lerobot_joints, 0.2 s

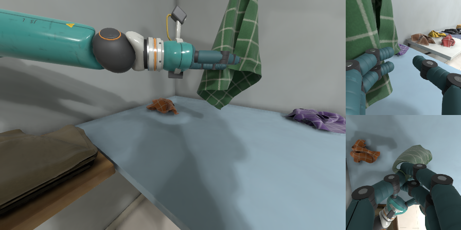R joints 155 50 -101 74 117 -89 172, 561 -86 404, 35 -2 -94, -47 -87 -16, 0, tips 0 -2 144, 12 4 148, -12 -5 144. L joints 83 62 -72 119 -54 -8 -139, 500 -54 190, 36 -93 -5, -93 -36 0, 26, tips 0 22 146, 12 -21 147, -12 -21 147. Torso joints 424. Base. Head 10 22. Camera 193 16 174, 91 16 -38, 17 -98 0
{"right_j1.pos": 154.7, "right_j2.pos": 50.2, "right_j3.pos": -101.2, "right_j4.pos": 73.8, "right_j5.pos": 116.7, "right_j6.pos": -88.6, "right_j7.pos": 171.9, "right_grip.pos": 0, "right_thumb_x.pos": 0.0, "right_thumb_y.pos": -1.6, "right_thumb_z.pos": 143.5, "right_index_x.pos": 11.5, "right_index_y.pos": 4.3, "right_index_z.pos": 148.1, "right_middle_x.pos": -11.5, "right_middle_y.pos": -5.0, "right_middle_z.pos": 143.6, "left_j1.pos": 82.8, "left_j2.pos": 62.0, "left_j3.pos": -71.9, "left_j4.pos": 118.5, "left_j5.pos": -53.8, "left_j6.pos": -8.4, "left_j7.pos": -139.4, "left_grip.pos": 20, "left_thumb_x.pos": 0.0, "left_thumb_y.pos": 21.8, "left_thumb_z.pos": 145.6, "left_index_x.pos": 11.5, "left_index_y.pos": -21.0, "left_index_z.pos": 146.9, "left_middle_x.pos": -11.5, "left_middle_y.pos": -20.7, "left_middle_z.pos": 146.6, "t1.pos": 423.9, "forward.pos": 0.0, "left.pos": 0.0, "turn_left.pos": 0.0, "pan.pos": 10.0, "tilt.pos": 22.0}

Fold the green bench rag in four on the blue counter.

{"right_j1.pos": 154.7, "right_j2.pos": 50.2, "right_j3.pos": -101.2, "right_j4.pos": 73.8, "right_j5.pos": 116.7, "right_j6.pos": -88.6, "right_j7.pos": 171.9, "right_grip.pos": 0, "right_thumb_x.pos": 0.0, "right_thumb_y.pos": 22.0, "right_thumb_z.pos": 127.6, "right_index_x.pos": 11.5, "right_index_y.pos": -20.7, "right_index_z.pos": 133.2, "right_middle_x.pos": -11.5, "right_middle_y.pos": -20.6, "right_middle_z.pos": 134.0, "left_j1.pos": 76.1, "left_j2.pos": 58.0, "left_j3.pos": -62.4, "left_j4.pos": 114.1, "left_j5.pos": -58.4, "left_j6.pos": 0.2, "left_j7.pos": -138.1, "left_grip.pos": 20, "left_thumb_x.pos": 0.0, "left_thumb_y.pos": 22.1, "left_thumb_z.pos": 145.9, "left_index_x.pos": 11.5, "left_index_y.pos": -20.9, "left_index_z.pos": 147.0, "left_middle_x.pos": -11.5, "left_middle_y.pos": -21.0, "left_middle_z.pos": 147.1, "t1.pos": 423.9, "forward.pos": 0.0, "left.pos": 0.0, "turn_left.pos": 0.0, "pan.pos": 10.0, "tilt.pos": 22.0}
